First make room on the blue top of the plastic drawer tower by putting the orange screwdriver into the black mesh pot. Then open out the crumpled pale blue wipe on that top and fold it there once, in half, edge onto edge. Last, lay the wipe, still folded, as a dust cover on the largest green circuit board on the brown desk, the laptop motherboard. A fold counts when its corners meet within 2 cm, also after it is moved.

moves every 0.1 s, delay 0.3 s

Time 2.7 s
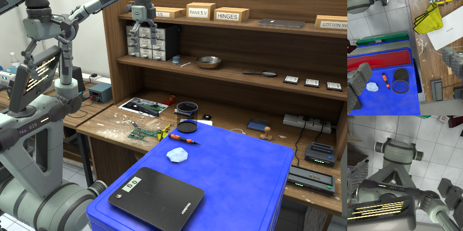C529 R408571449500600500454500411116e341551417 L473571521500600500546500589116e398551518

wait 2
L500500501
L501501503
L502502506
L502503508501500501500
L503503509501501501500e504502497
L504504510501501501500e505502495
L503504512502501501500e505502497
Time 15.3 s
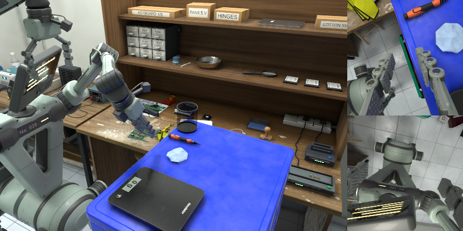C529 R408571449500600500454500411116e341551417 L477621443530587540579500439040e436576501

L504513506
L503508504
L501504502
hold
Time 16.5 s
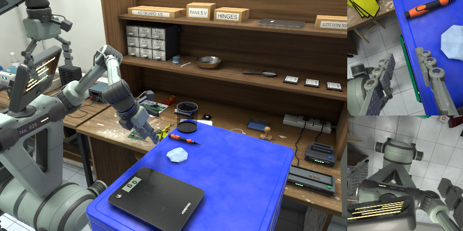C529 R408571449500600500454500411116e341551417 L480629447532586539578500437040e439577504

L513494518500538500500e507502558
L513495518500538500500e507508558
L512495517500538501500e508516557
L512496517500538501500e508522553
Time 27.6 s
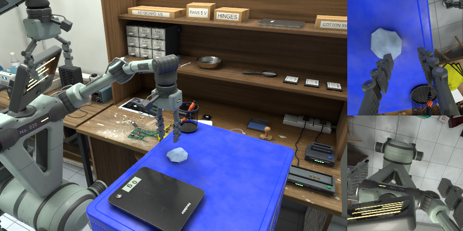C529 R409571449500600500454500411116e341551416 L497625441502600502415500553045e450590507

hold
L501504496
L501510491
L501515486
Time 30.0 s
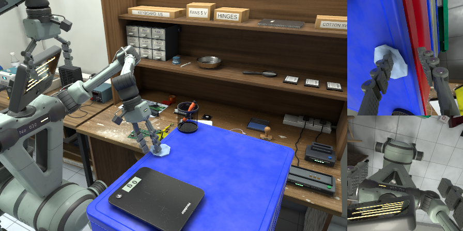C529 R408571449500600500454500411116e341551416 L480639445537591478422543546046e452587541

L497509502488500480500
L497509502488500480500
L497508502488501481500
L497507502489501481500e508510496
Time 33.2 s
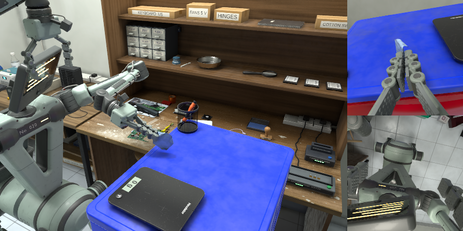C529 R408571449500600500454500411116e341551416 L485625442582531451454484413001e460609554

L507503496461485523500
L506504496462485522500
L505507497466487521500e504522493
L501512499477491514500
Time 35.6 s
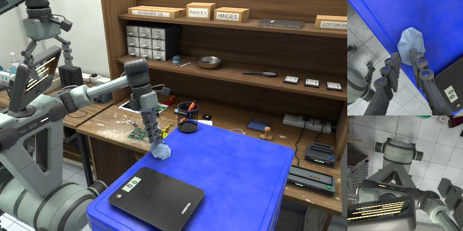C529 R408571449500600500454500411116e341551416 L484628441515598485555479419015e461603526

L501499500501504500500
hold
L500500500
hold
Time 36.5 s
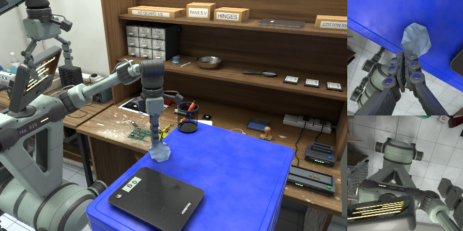C529 R408571449500600500454500411116e341551416 L485626440500600500524500403001e455595514

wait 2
L500503499
L501507499e499497501
L502511499e498494503
L501513499501500500519
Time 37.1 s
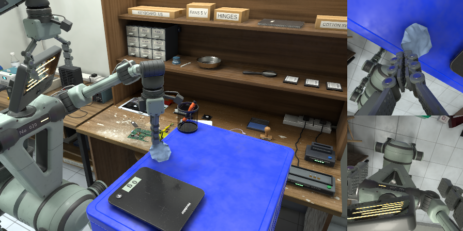C529 R408571449500600500454500411116e341551416 L485627440500600500524500403001e455595514

L501514499
L502512499
L501507500
L500502500
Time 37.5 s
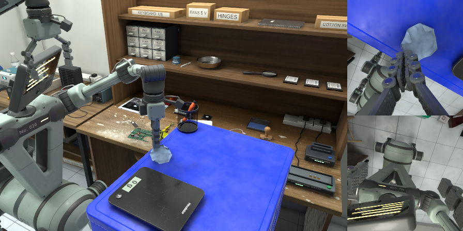C529 R408571449500600500454500411116e341551416 L486631439500600500524500403001e455594515

L500499500
L500498500
L500496501
L500493501
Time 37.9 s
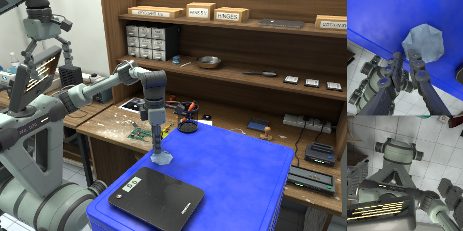C529 R408571449500600500454500411116e341551416 L486635439500600501524501403018e456596515

L499491499500504500500
L499490496500509500500
L500490490500516500500
L500491485500522500500
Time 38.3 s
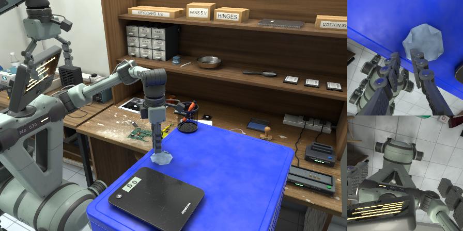C529 R408571449500600500454500411116e341551416 L486633439500600500524500403020e456595515

L499494485500520500500
L500496489500515500500
L500497495500508500500
L500499499
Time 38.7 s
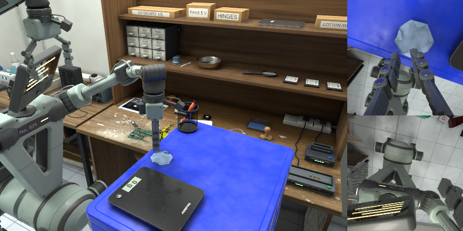C529 R408571449500600500454500411116e341551416 L486628435500600500501500400020e454594509

hold
hold
L503503499500504500480
L505506498500508500500
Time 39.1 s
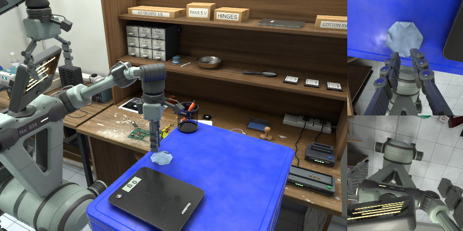C529 R408571449500600500454500411116e341551416 L486627432500600501487500401020e452594505

L508510497500512500500
L510511497500515500500
L508513497500514500500
L506512497499510500500
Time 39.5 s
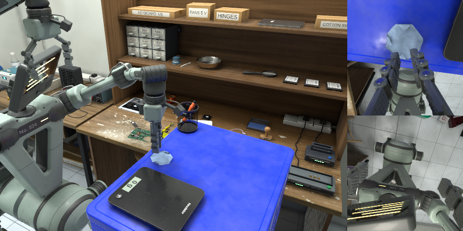C529 R408571449500600500454500411116e341551416 L487629432500600500481500402020e453595504

L503512499
L501512500
L500509500500497499500
L500505500500492499500
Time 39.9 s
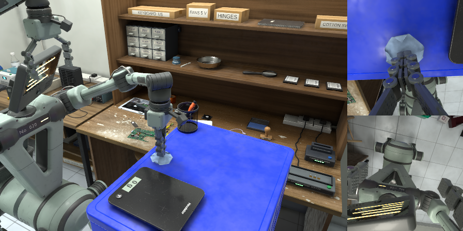C529 R408571449500600500454500411116e341551416 L491634431499600500462500407000e454598503

L500504500501485500500
L499505500501479501500
L499505500500476501500
L499504501500475500500
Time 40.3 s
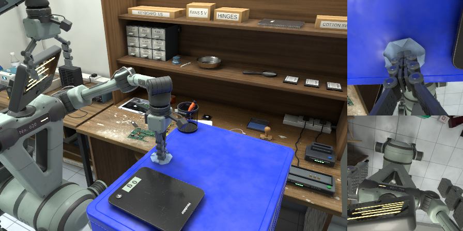C529 R408571449500600500454500411116e341551416 L491637431501600499467500406000e455599505

L499504501501475500500
L499504501501477501519
L499504503501484501500
L499503506501492500538
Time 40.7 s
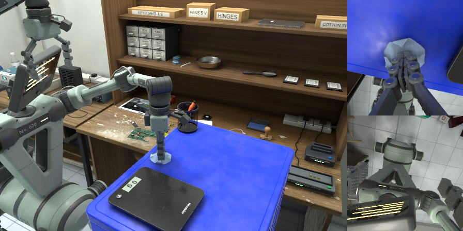C529 R408571449500600500454500411116e341551416 L490637431500600500500500400000e455599505

L498503509
L498503510
L499504508500500501500
L500504504499500500526
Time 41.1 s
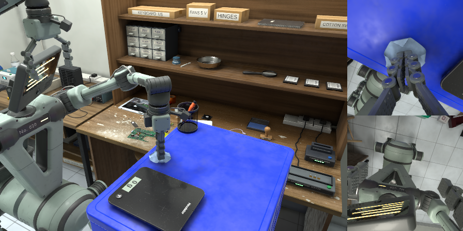C529 R408571449500600500454500411116e341551416 L490636432500600501524501403005e455598506

L501504498499500500500
L502504493499500500533
L502504490
L502504491
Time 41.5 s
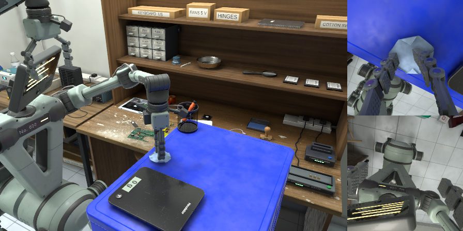C529 R408571449500600500454500411116e341551416 L489636435500600499524499403043e456598511

L502502494
L501500496
L501495498500501500500
L501490500500505500490
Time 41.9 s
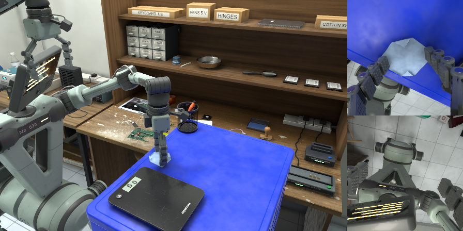C529 R408571449500600500454500411116e341551416 L490638432500600498524498403077e456599508

L499488501500519500490
L499490502500533500490
L499492503500541500500
L499494503500544500500
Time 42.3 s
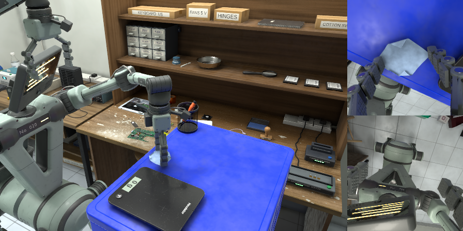C529 R408571449500600500454500411116e341551416 L490635431500600499521499402078e455598506

L499494503500546499460
L500495503501546499460
L500495503501545500460
L499495503501543500460
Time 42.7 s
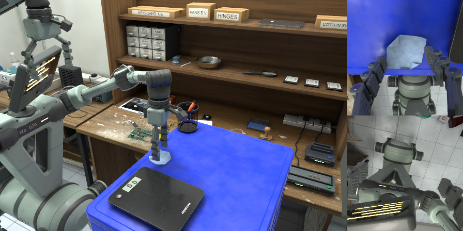C529 R408571449500600500454500411116e341551416 L490632432499600499463499407068e454598505

L499496503500536500462
L499497502500526500500
L500499501500514500500
hold
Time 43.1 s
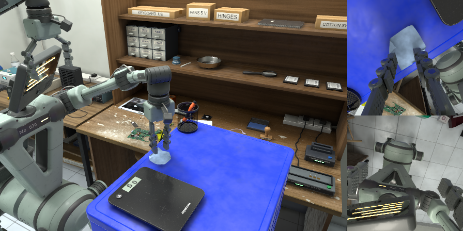C529 R408571449500600500454500411116e341551416 L490629434500600500412500452024e454598505

hold
L500505497500502500500
L500511493500505500500
L501515493500505500500
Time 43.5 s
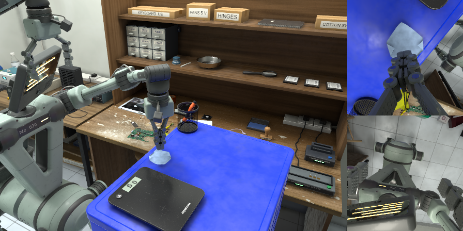C529 R408571449500600500454500411116e341551416 L489628434500600500403500476000e455598506

L501516495500503500500
L500514498500502500500e502503503
L499512500500501500519
L499506500
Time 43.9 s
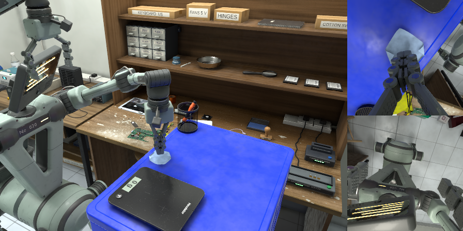C529 R408571449500600500454500411116e341551416 L489632432500600500402500481000e455600505

L498504499500500502538
L494503498
L491503498
L491504498500500500500
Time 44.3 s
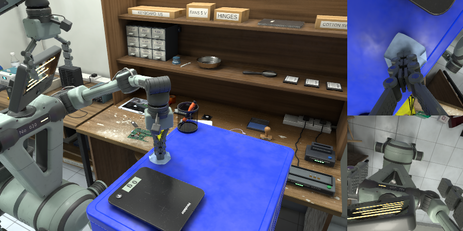C529 R408571449500600500454500411116e341551416 L489637432500600500401500483000e456601506

L493504498500500499538
L498504499501500499500
L503503501501500499529
L507503501500499499500
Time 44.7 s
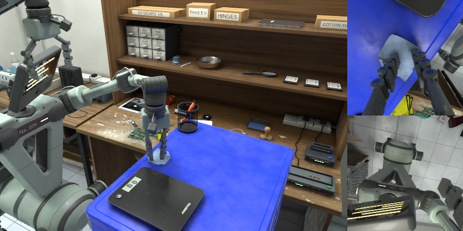C529 R408571449500600500454500411116e341551416 L486636431499600500401499483033e456601506

L510503502
L509503502500500500500
L507502501
L504500501
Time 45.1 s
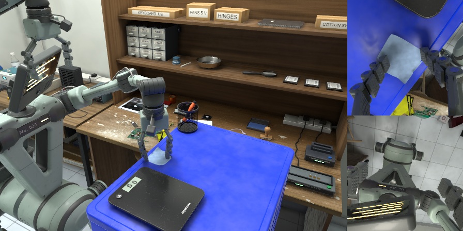C529 R408571449500600500454500411116e341551416 L487637431501600500402501482074e456601507

L502496501500502499490
L498490501500510499490
L494486503500519500490
L490487505500531501500e498491506
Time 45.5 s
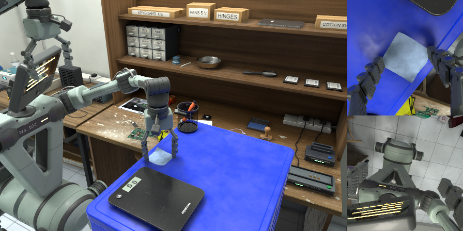C529 R408571449500600500454500411116e341551416 L490637432501600500402501482078e456601506

L489490507500540501470e499490510
L490493506500536501500e500494508
L493496504501527501500e499495505
L497497502501514500500e498495502
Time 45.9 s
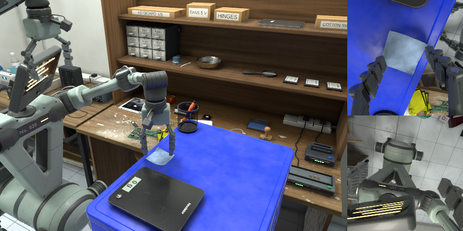C529 R408571449500600500454500411116e341551416 L487632433501600500401501512068e455599507

L499499501500504500500
hold
hold
L500505501500504500500
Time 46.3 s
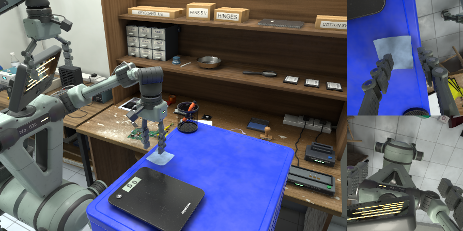C529 R408571449500600500454500411116e341551416 L484630435500600500414500551045e455596510

L500510502500507500500
L501513502500506500500
L501513501
L499510502500501500500
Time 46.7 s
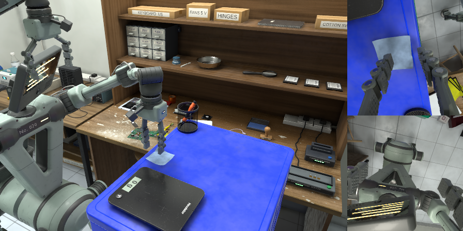C529 R408571449500600500454500411116e341551416 L484631435500600500416500554045e455596511

L497507502
L492505505
L488505507498500498500
L488507508494500492500
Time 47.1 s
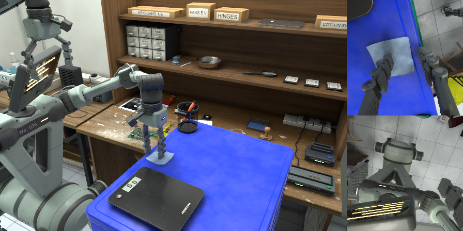C529 R408571449500600500454500411116e341551416 L484636436501600500419500558046e457599513

L490509507490500486500
L491510507488500483500
L492510506486500482500
L493510505486500482500
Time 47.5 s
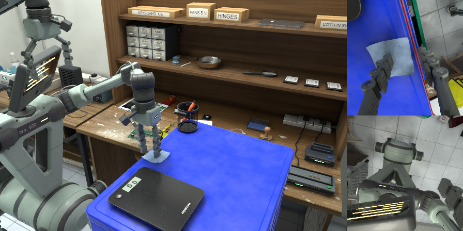C529 R408571449500600500454500411116e341551416 L480637438508600494419510558046e459599522

L494510504487500482500e498503532
L495510503486500481500e497504528
L495510503486500481500
L495510504486500481500
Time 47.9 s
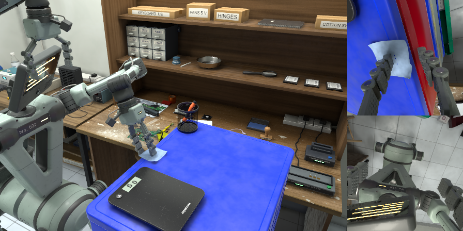C529 R408571449500600500454500411116e341551416 L477639441536589474427545552047e459600540

L495510503486500482491
L496507502489500486500
L498503500493500491475
L500500499
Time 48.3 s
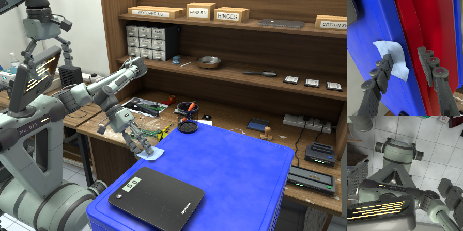C529 R408571449500600500454500411116e341551416 L475642442561566456447575539047e458602551

L501499499500500500473
L502501499
L503503499502500502489
L502503499
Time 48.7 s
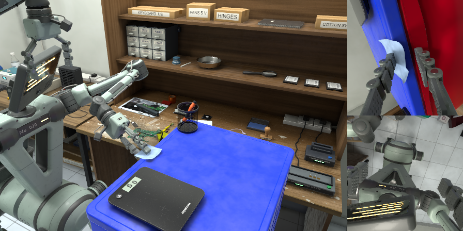C529 R408571449500600500454500411116e341551416 L474642442571549449460587528031e459606553

L501503499502500502494
L501501500501500502495
L501500500
L501500499
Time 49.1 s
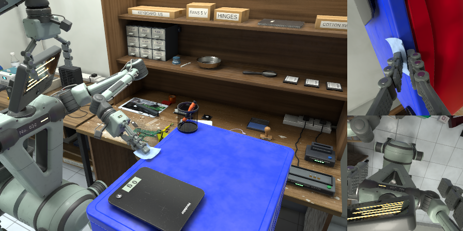C529 R408571449500600500454500411116e341551416 L474640442571548449461588528010e459605553

L501499499
hold
hold
hold
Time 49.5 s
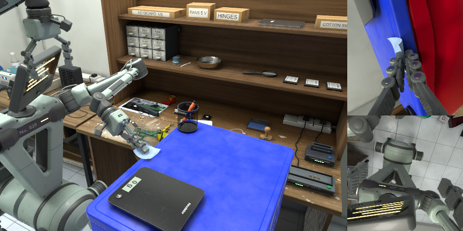C529 R408571449500600500454500411116e341551416 L474639442570550449460587529003e458605553

L503498499503499504500
L504497498507498510500e497487492
L506496497511497516500
L508495495514496520500
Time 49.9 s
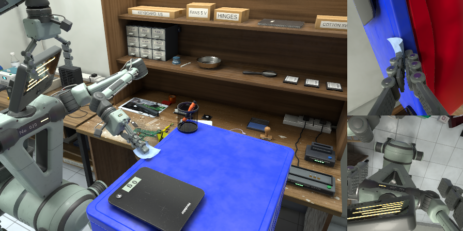C529 R408571449500600500454500411116e341551416 L474639442570551450458586530002e458604553

L510494494514495521500
L511494494514496520500
L514495492513498520500
L518496490512499520490
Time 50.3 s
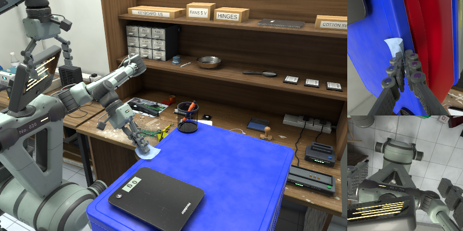C529 R408571449500600500454500411116e341551416 L475638441553577465435564541003e457599547

L522497488511499519500
L525498486510497518500
L526499485507489513500
L527499485503478507500
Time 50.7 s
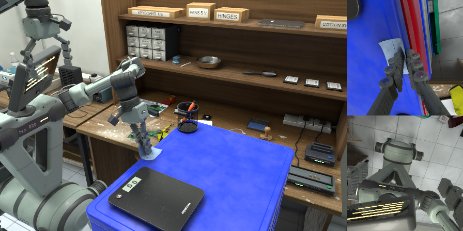C529 R408571449501600500454500411116e341551416 L477637439521597488417524550009e458597531

L526499485499464501500
L517504489499455498500
L508501495499452497500
L506500497499450497500e496494498
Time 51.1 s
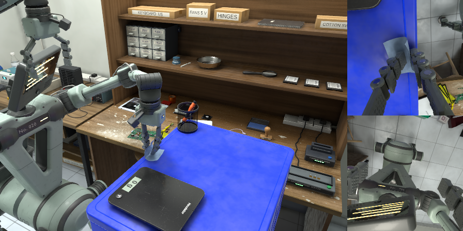C529 R408571449501600500454500411116e341551416 L484635436498600501405498532012e457598512

L505500497500451498500e495493498
L504500498500452499500e496494498
L502500499499453500500
L500500500500453500500
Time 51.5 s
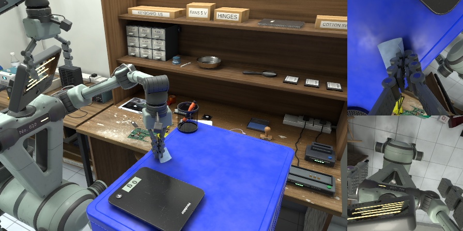C529 R408571449500600500454500411116e341551416 L488636433500600500408500460001e455597508

L500500500500452500500
L500500500500452500500
L500500500499452500500
L499500500498452499500
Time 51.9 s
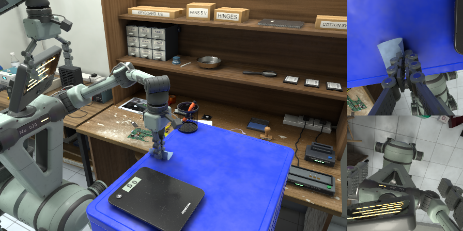C529 R408571449500600500454500411116e341551416 L489636433500600500458500409001e454595508

L499500501497453498500
L500500500497454498500
L500500500496456498500e496489508
L499500500495460496500
